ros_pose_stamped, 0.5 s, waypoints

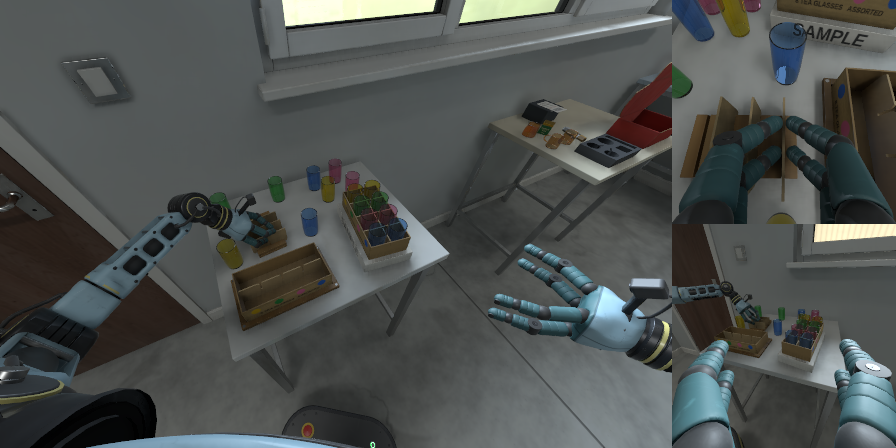R 370 -247 265, 57 79 -22, 81 -58 -2, 112, tips 19 -66 131, 19 66 131, -19 66 131, -19 -66 131. L 543 288 73, 40 -48 -78, -77 -64 1, 2, tips 19 9 131, 19 -9 131, -19 -10 131, -19 10 131. Base. Camera 129 13 628, 65 11 -75, 16 -99 0
right_pose: {position: {x: 0.3705, y: -0.2473, z: 0.2646}, orientation: {x: -0.698, y: -0.352, z: -0.552, w: 0.290}}
right_gripper: {position: 0.1117}
right_thumb: {thumb_x: 0.0186, thumb_y: -0.0659, thumb_z: 0.1312}
right_index: {index_x: 0.0186, index_y: 0.0657, index_z: 0.1312}
right_middle: {middle_x: -0.0186, middle_y: 0.0657, middle_z: 0.1312}
right_ring: {ring_x: -0.0186, ring_y: -0.0657, ring_z: 0.1312}
left_pose: {position: {x: 0.5434, y: 0.2877, z: 0.0734}, orientation: {x: 0.855, y: -0.397, z: 0.301, w: 0.143}}
left_gripper: {position: 0.0023}
left_thumb: {thumb_x: 0.0186, thumb_y: 0.0093, thumb_z: 0.1313}
left_index: {index_x: 0.0186, index_y: -0.0092, index_z: 0.1313}
left_middle: {middle_x: -0.0186, middle_y: -0.0104, middle_z: 0.1309}
left_ring: {ring_x: -0.0186, ring_y: 0.0105, ring_z: 0.1309}
base: {forward: 0.0000, left: 0.0000, turn_left: 0.000}

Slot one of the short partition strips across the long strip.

right_pose: {position: {x: 0.3705, y: -0.2473, z: 0.2646}, orientation: {x: -0.698, y: -0.352, z: -0.553, w: 0.290}}
left_pose: {position: {x: 0.5434, y: 0.2880, z: 0.0731}, orientation: {x: 0.855, y: -0.397, z: 0.301, w: 0.142}}
left_gripper: {position: 0.0000}
left_thumb: {thumb_x: 0.0186, thumb_y: 0.0026, thumb_z: 0.1298}
left_index: {index_x: 0.0186, index_y: -0.0008, index_z: 0.1291}
left_middle: {middle_x: -0.0186, middle_y: -0.0034, middle_z: 0.1293}
left_ring: {ring_x: -0.0186, ring_y: 0.0034, ring_z: 0.1293}
base: {forward: -0.0002, left: 0.0000, turn_left: 0.000}
